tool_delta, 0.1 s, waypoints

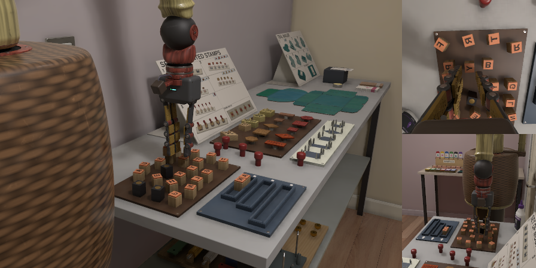R -48 340 908, 0 100 0, 87 0 -50, 26. Camera 395, 0 32 95, 100 -1 0

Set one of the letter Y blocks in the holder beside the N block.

R500501510500500500500
